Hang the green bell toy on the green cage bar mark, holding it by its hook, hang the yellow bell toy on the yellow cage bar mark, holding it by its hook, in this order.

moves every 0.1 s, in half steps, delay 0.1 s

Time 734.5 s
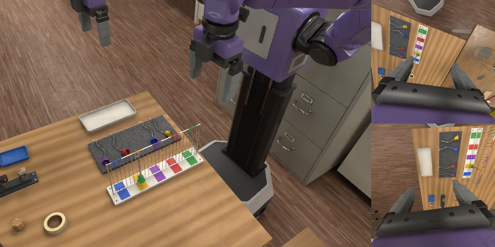C545 R448610442500600500565500424094e498544509 L525604381500600500565500424094e608550387

hold
L491508502498500501500
L477518500497502505460
L456536499491504512460
L435552498488506517463
L416568497483508521500
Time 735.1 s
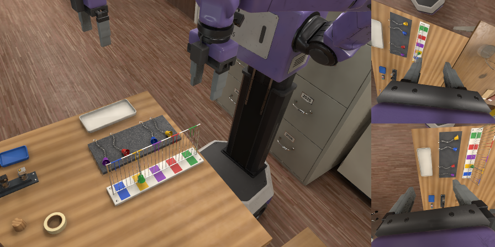C545 R448610442500600500565500424094e498544508 L520607381496600497564500424039e607550386

L402580498481510525500e445526487
L392586498481510528500e437530488
L388590499479512529500e434532490
L386590497481512530500e429532497
L388592499481512530500e427534501
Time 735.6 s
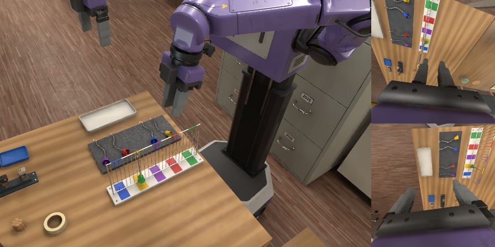C545 R447610442500600500565500424094e498544508 L501624380480597486559500420027e595555385

L393594500481510528500e425536505
L402594498483510526500e428538508
L419596497484508522500e433540509
L441598496490506516500e444540506
L462590497493504511500e454538503
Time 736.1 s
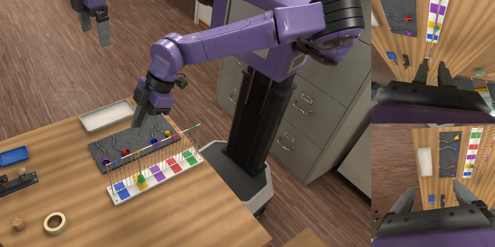C545 R447611442500600500565500424094e498544508 L481643380464590476554500416027e580562386

L479580496
L489556499
L496532498
hold
L500504500
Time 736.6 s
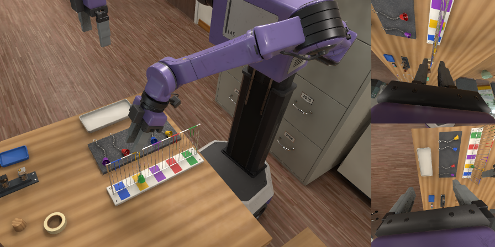C545 R447610442500600500565500424094e498544508 L477655379461588475553500415027e573568386

hold
hold
L500512500
L501524502
L501534502
L501534502
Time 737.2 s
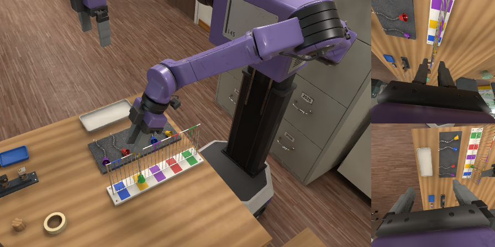C545 R448610442500600500565500424094e498544508 L477657379460588475553500415027e573569386

L500530500
L500524500
hold
hold
L500502500
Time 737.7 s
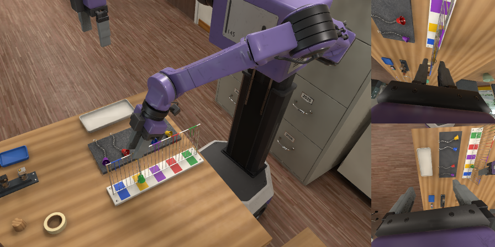C545 R447610442500600500565500424094e498544508 L477663380460588475553500415027e571571387

hold
L500500500500500500497
hold
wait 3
L500500500500500500497
hold
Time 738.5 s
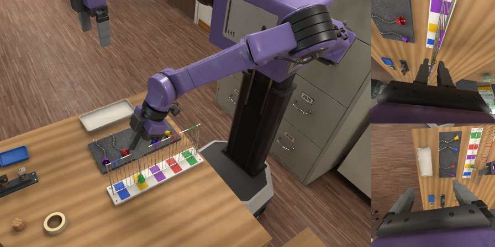C545 R447610442500600500565500424094e498544508 L477663380460588475553500415024e570571387

L500500500500500500497
hold
L501500502500500500497
hold
L500500500500500500497
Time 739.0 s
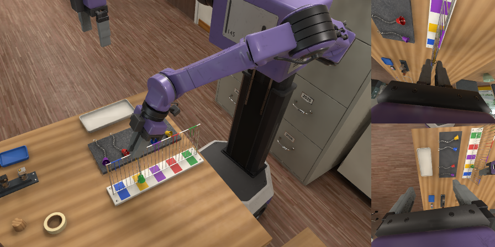C545 R447610442500600500565500424094e498544508 L477663380460588475553500415015e570571387

hold
L500500500500500500497
hold
L500500500500500500497
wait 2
L502496499
L502494499
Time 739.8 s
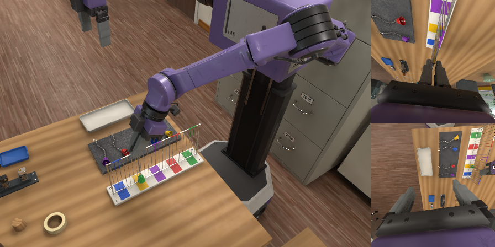C545 R448610442500600500565500424094e498544508 L477663380460588475553500415012e570571387

L502490499e508500494
L502488499
L502488499
L502490496
L503490495
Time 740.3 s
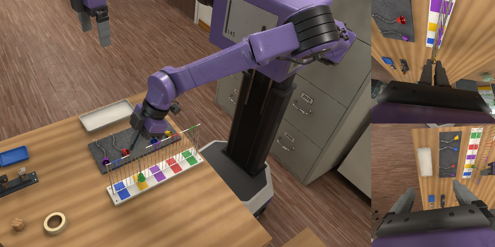C545 R448610442500600500565500424094e498544508 L477661379460588475553500415012e571571386

L503490495
L507488492
L508488491
L519488492
L532490495
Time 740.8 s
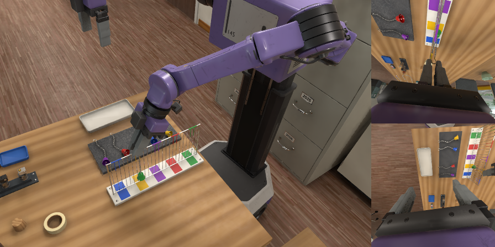C545 R447610442500600500565500424094e498544508 L478659378460588475553500415012e573570385

L549490505
L565492515e545466493
L580496534e552458498
L591498548e554452504
L602500560e555446513
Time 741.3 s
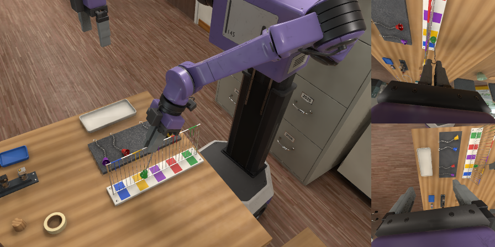C545 R447610442500600500565500424094e498544508 L490658380460588475553500415012e580564384

L609500567e556446517
L609500567e555452518
L600502566
L584504562
L564506556
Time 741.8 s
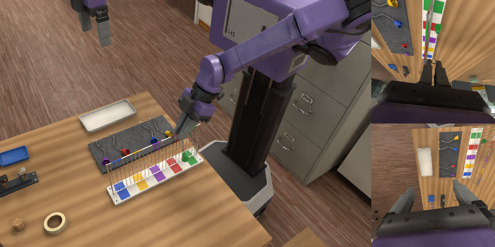C545 R448610442500600500565500424094e498544508 L510657393460588475553500415012e591554387

L544508550
L529508541
L517506528
hold
hold
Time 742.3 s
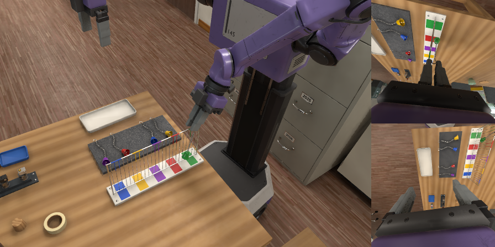C545 R447610442500600500565500424094e498544508 L518659402460588475553500415012e593550391

hold
hold
hold
hold
L498504504
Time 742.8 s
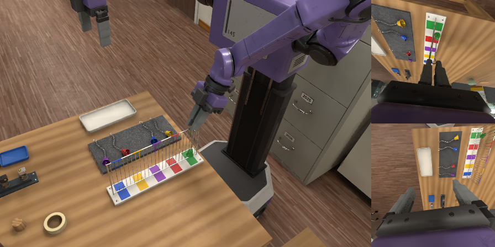C545 R447610442500600500565500424094e498544508 L518659402460588475553500415012e593550391

L495506509
L493510511
L495510509
L495510507
L497510505e491508495
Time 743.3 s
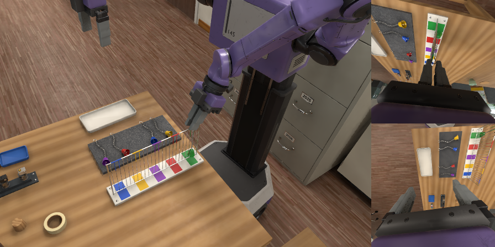C545 R447610442500600500565500424094e498544508 L517660404460588475553500415012e590550392

L498510504
L500510503
L500510503
L500510503
hold
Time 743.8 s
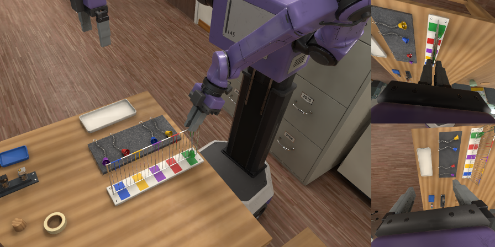C545 R448610442500600500565500424094e498544508 L517662404460588475553500415012e589552391

hold
hold
hold
hold
L500500500500500500515
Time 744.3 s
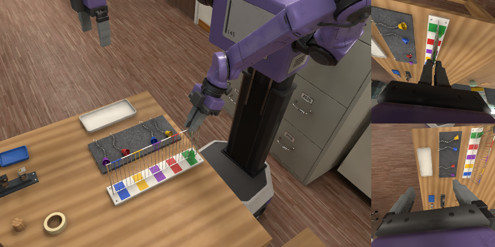C545 R448610442500600500565500424094e498544508 L517663404460588475553500415012e588552391

hold
hold
hold
L500498500
L501490502
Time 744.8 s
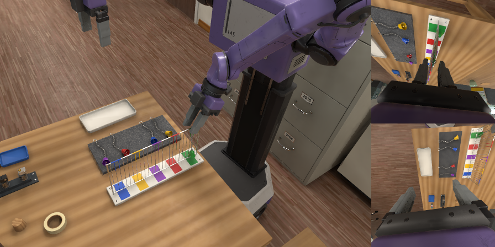C545 R447610442500600500565500424094e498544508 L517663404460588475553500415027e588552391

L502478503
L502468503
L504460502
L504458502
L504462502
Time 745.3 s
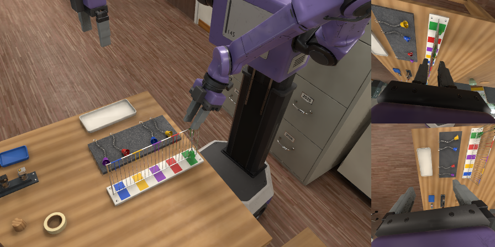C545 R447610442500600500565500424094e498544508 L517658405460588475553500415027e591550392

L502474503
L501486502
hold
hold
hold
R508514504500512497500 L512486486
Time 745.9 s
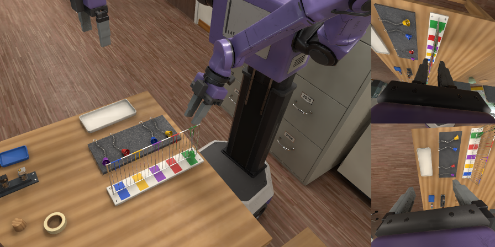C545 R447610442500600500565500424094e498544508 L517654405460588475553500415027e595547394

R517532509502524496460 L526472472
R529556515502542493460 L547456453e595500472
R539572520503556490460 L563446438502500499500e625510466
R547588524503568488464 L578446421503500495500e652538447
R552598525503576485500 L589452410505500491500e669580431
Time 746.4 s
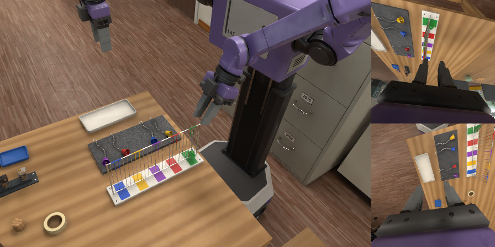C545 R452619445504600501546499411037e499543508 L525647397460588475553500415027e607547390

R554606527502580483500 L596466402507500487500e671622423
R555610525502582483500 L600480397509500483500e660656428
R557614527501582482500 L602488393511500481500e641674446
R558618528499582483500 L602492393512500480500e615682466
R561622529496580482500 L596492399511500481500e586670484
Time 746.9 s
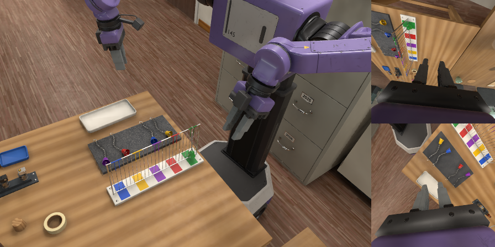C545 R463641450516599496491498400025e501543506 L544640377468593481553501415027e640571376

R562626530494580482500 L590494404510500480500e559646494
R561626529492578481500 L578496418508498484500
R558628528491576482500 L564496432506498485500
R550626525489568483500 L542498457
R542622521490562485500
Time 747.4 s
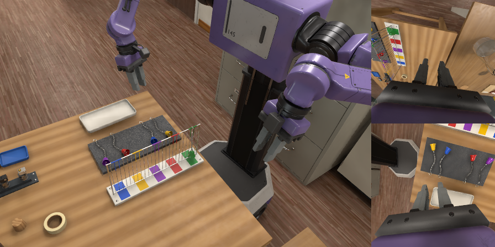C545 R475667455523596481440498420025e496546504 L559639361477597487553501415027e654599375

R528618513490552487500 L508500491
R518612506490542490500
R508598504491532492500
R501578502493524495500
R500550500
